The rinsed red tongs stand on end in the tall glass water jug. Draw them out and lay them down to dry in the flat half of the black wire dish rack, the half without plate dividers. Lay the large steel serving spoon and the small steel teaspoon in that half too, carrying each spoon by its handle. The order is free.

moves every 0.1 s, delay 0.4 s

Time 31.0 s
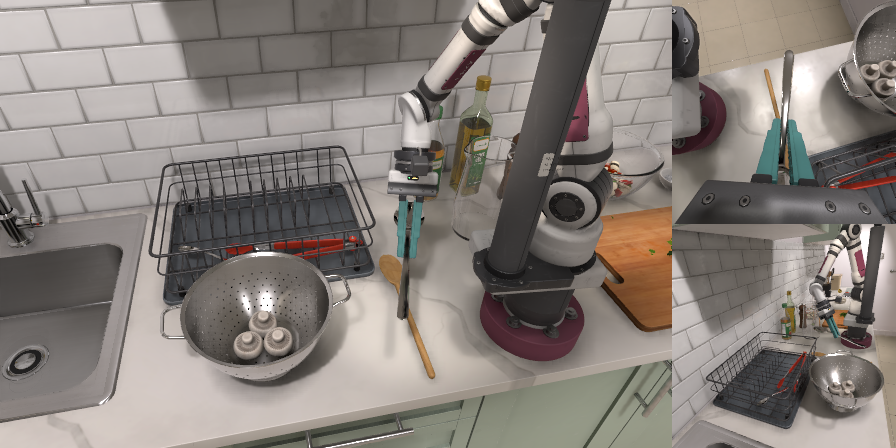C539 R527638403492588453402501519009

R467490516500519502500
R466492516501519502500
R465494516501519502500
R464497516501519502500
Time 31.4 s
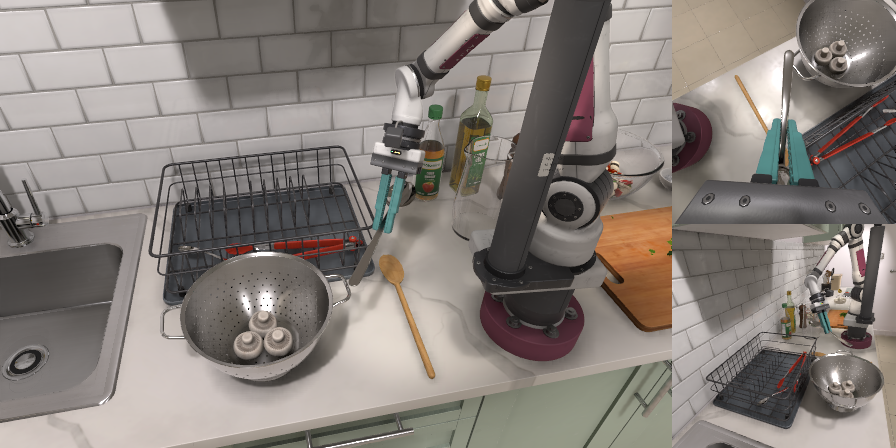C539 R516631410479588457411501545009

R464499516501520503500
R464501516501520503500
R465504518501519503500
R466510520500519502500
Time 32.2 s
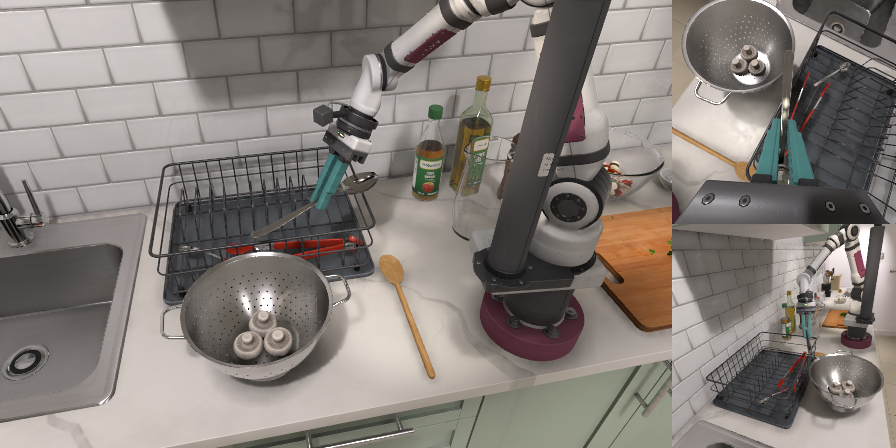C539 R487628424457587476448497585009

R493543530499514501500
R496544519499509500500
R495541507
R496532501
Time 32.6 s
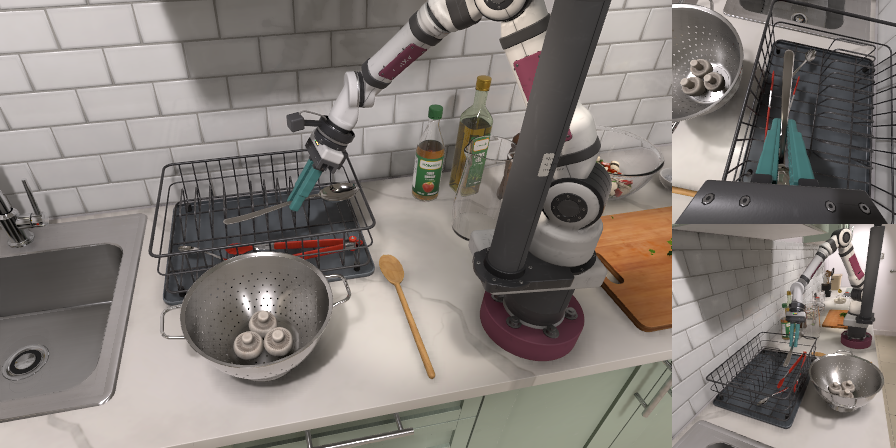C539 R476637435450586487473498596009

R498524499
R499518499
R500513500
R501507500
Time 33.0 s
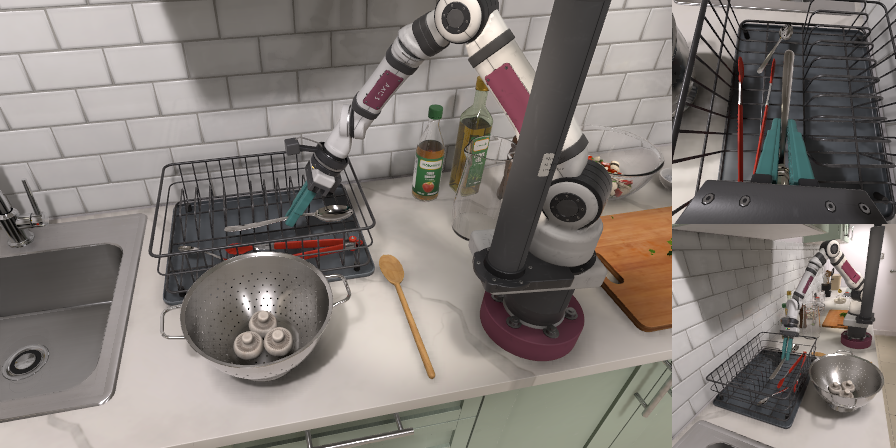C539 R472654443448585492486500599009

hold
hold
R500500500
R500500500500500500514
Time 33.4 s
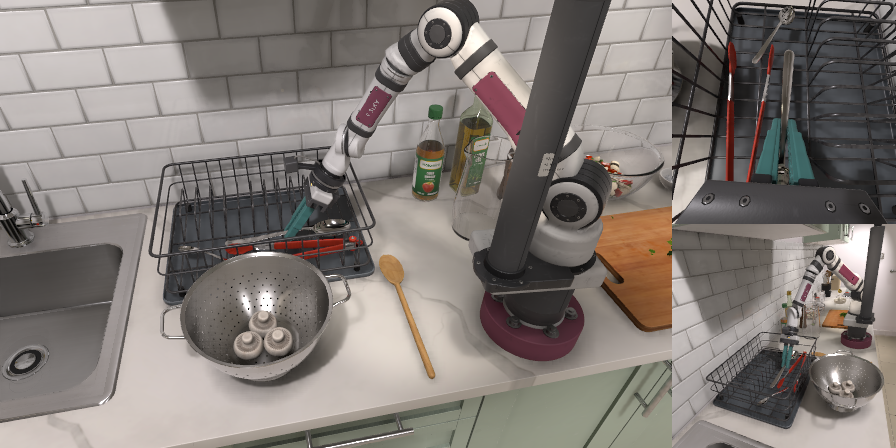C539 R472662443448585493486500599009

hold
hold
hold
R500498500
R502491500
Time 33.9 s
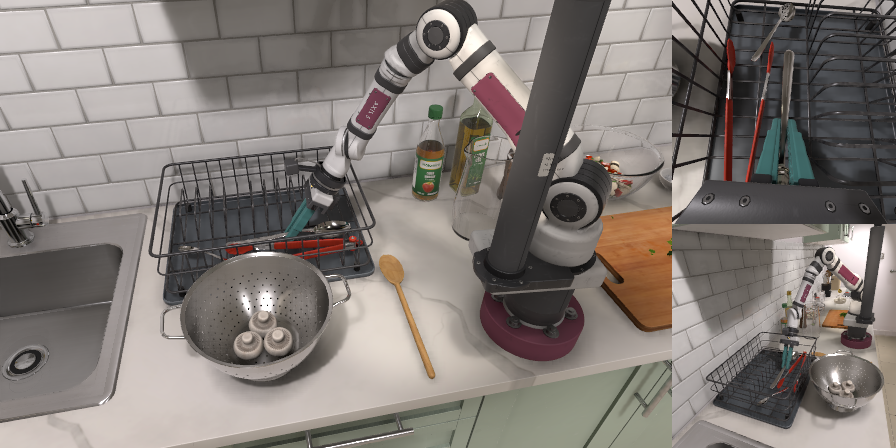C539 R472663443448585493486500599009

R505482501
R509470501
R512461499
R515455493
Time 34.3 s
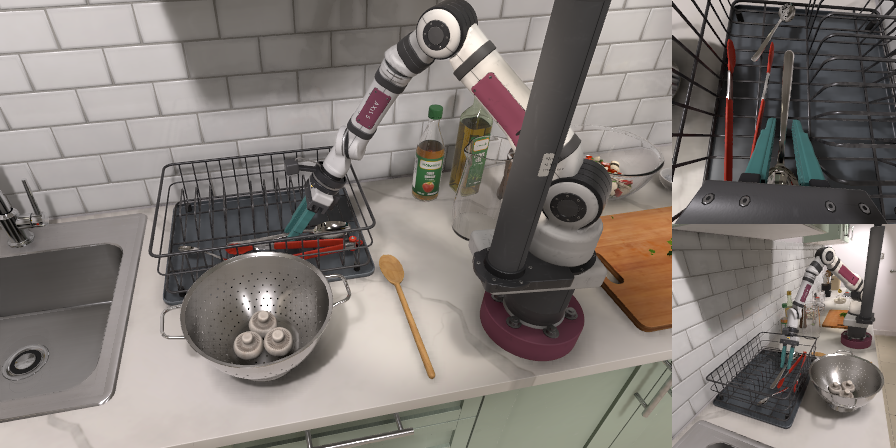C539 R472662443448585493486500599023

R518454487501500499500
R521458487
R521466491500500500540
R517476496499499500540
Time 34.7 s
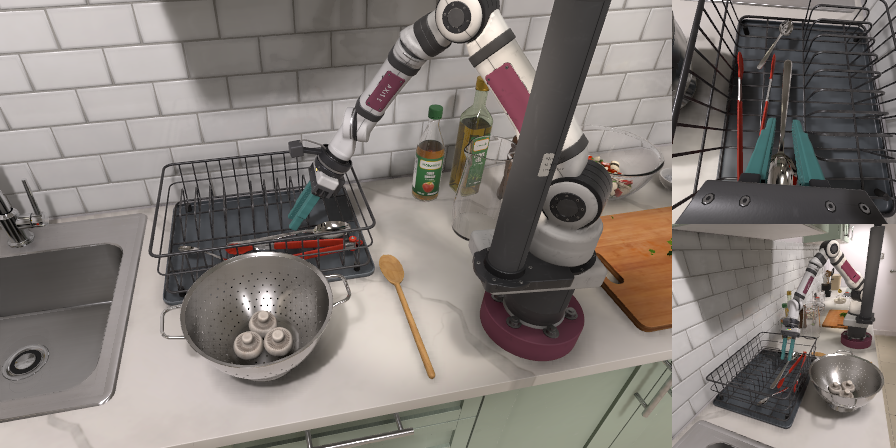C539 R475651443447585493486499599023

R512484499498499500540
R507492500499500499540
R502497500499500499540
R500500499500500500527
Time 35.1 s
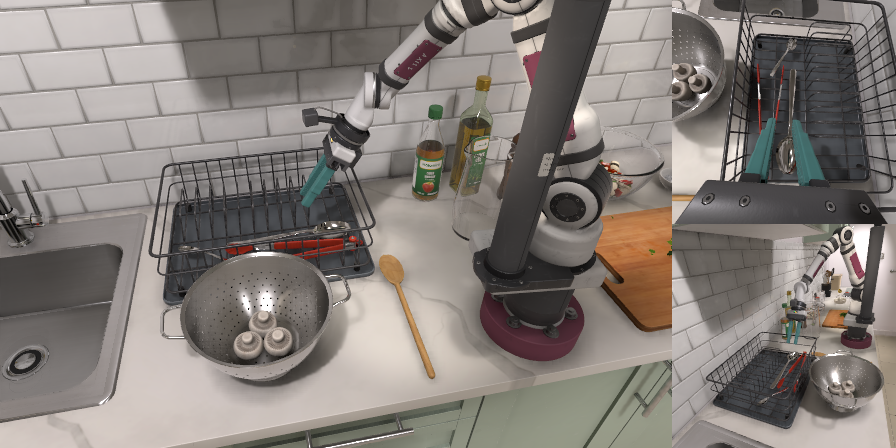C539 R483634438447585495487498599023

R500501500500500500500
hold
hold
hold
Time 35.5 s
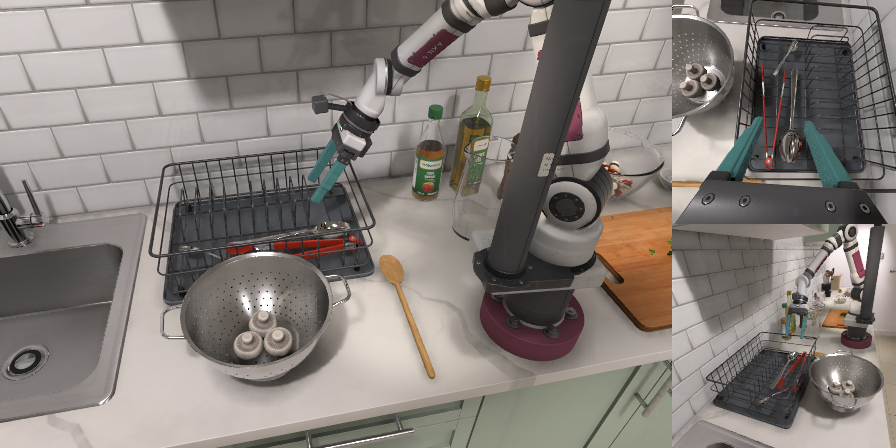C539 R486629438448585493486500599068

hold
hold
hold
hold
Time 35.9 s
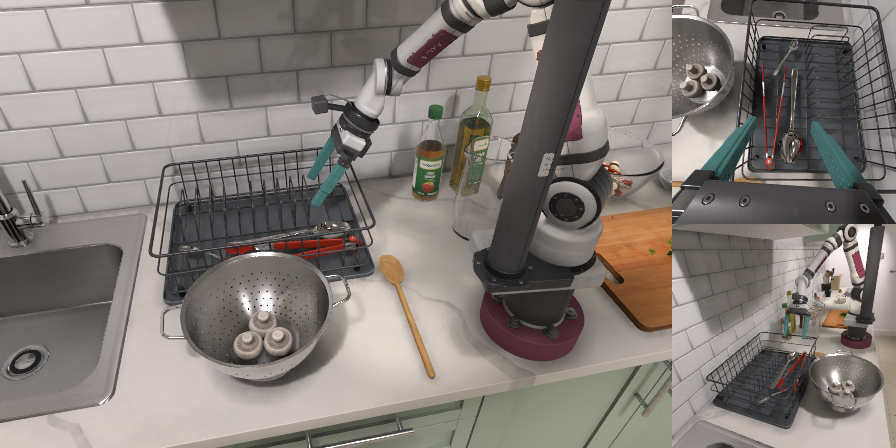C539 R486629438448585493486500599080

hold
hold
hold
hold
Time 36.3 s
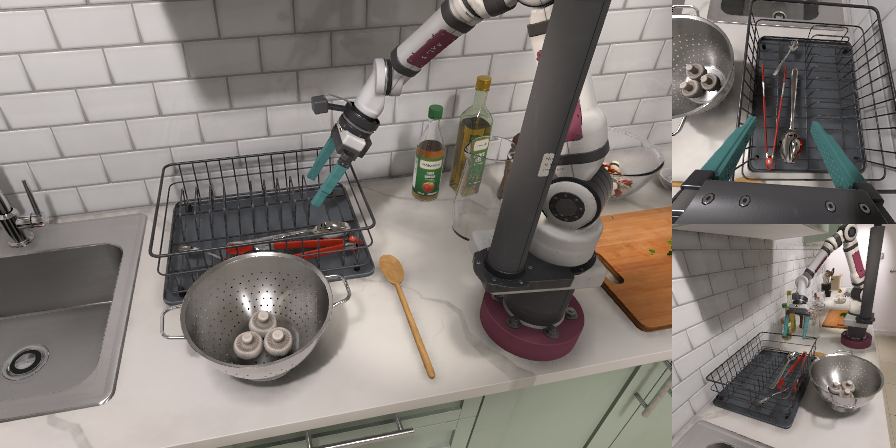C539 R486629438448585493486500599080

hold
hold
hold
hold
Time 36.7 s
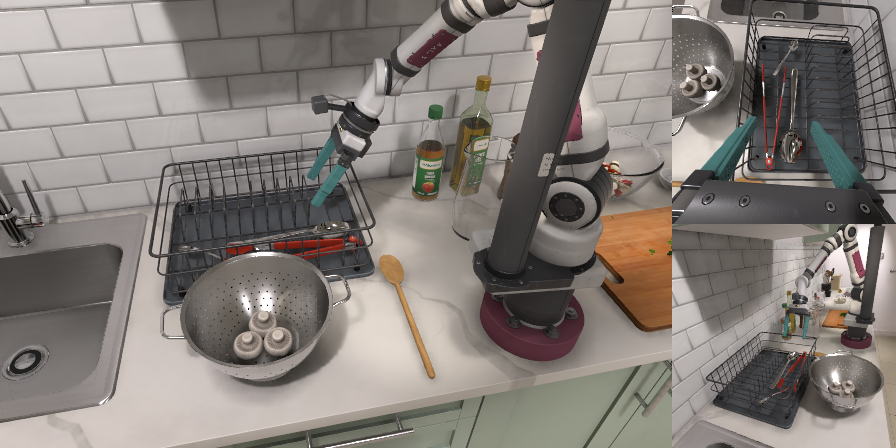C539 R486629438448585493486500599080

hold
hold
hold
hold
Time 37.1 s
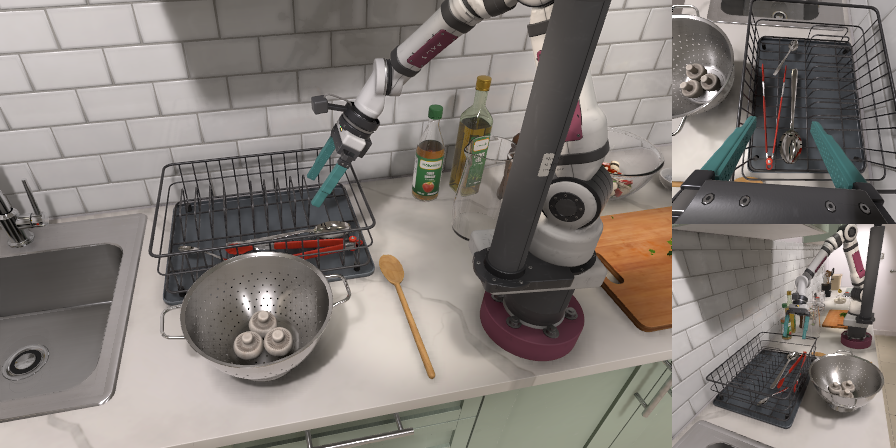C539 R486629438448585493486500599080

hold
hold
hold
hold
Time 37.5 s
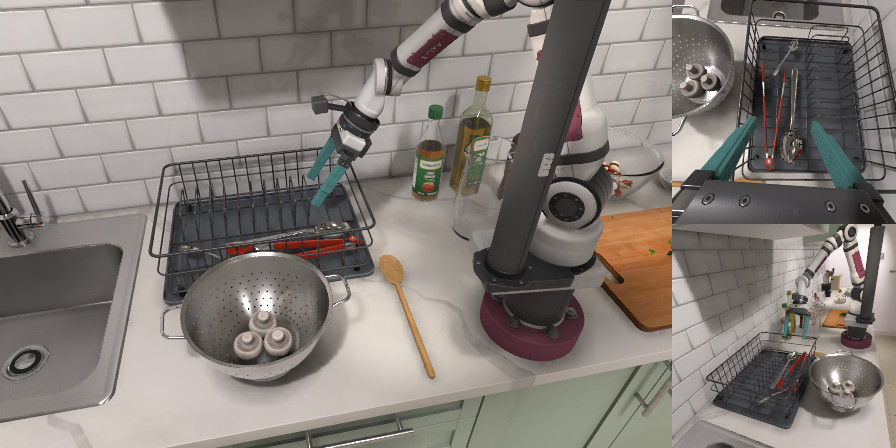C539 R486629438448585493486500599080

hold
hold
hold
hold
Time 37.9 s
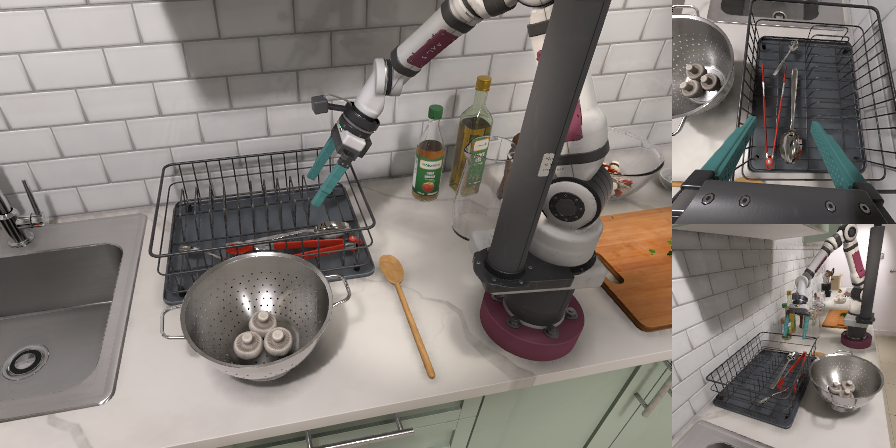C539 R486629438448585493486500599080

hold
hold
hold
hold
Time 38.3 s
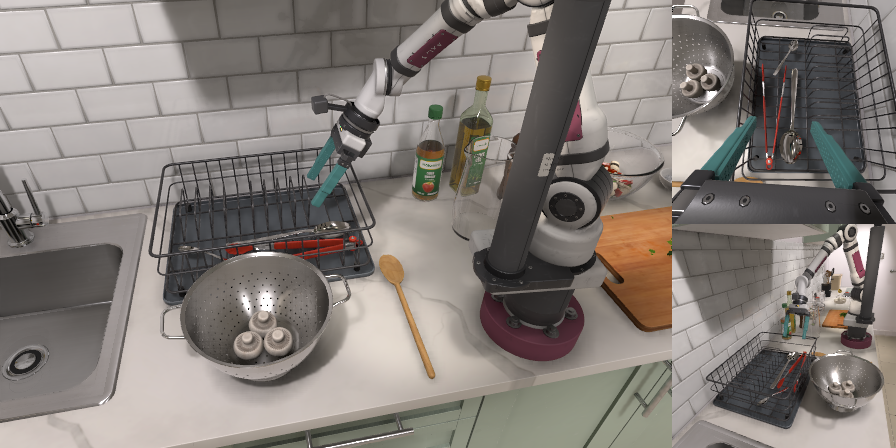C539 R486629438448585493486500599080

hold
hold
hold
hold
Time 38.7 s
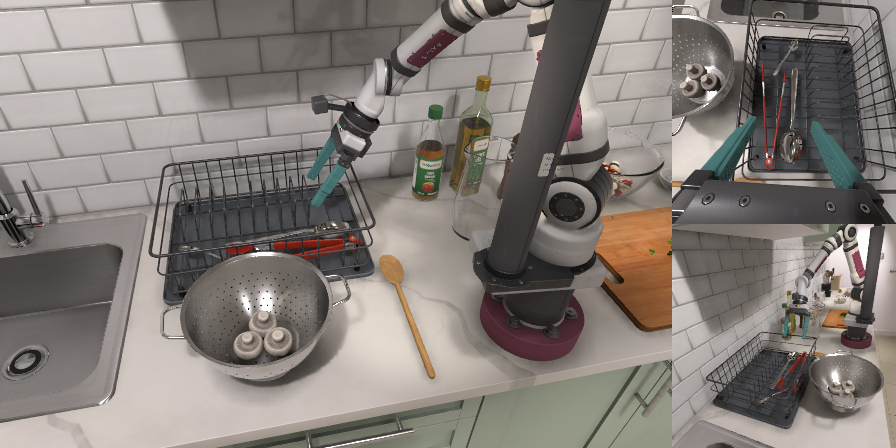C539 R486629438448585493486500599080

hold
hold
hold
hold
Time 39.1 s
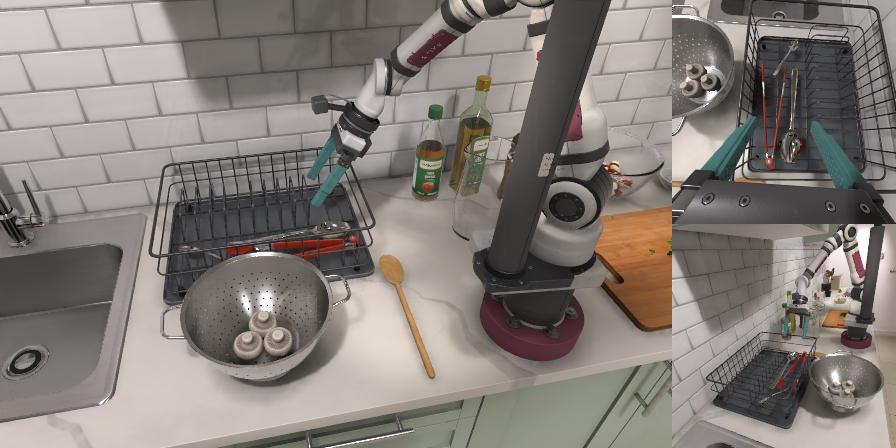C539 R486629438448585493486500599080

done
